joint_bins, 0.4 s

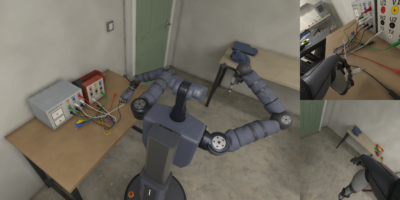R joints 119 47 -78 106 -94 97 -122, 505 -186 397, 0 0 -100, 100 0 0, 96, tips 15 -12 123, 21 106 124, 4 106 125, -13 107 122, -28 104 102. L joints 106 -7 124 107 -147 -51 117, 299 519 57, 2 20 -98, 100 -9 0, 0, tips 16 -38 107, 20 -53 108, 6 -44 65, -10 -42 58, -22 -41 52. Torso joints 656. Base. Camera -583 -149 1107, 66 32 -68, 49 -87 7

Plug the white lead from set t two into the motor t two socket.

128 129 128 129 128 128 128 255 128 128 128 128 128 128 128 128 128 128 128 128 128 128 128 127 138 164 122 102 151 169 0 128 128 128 128 129 127 128 128 127 128 128 127 128 128 127 128 128 128 128
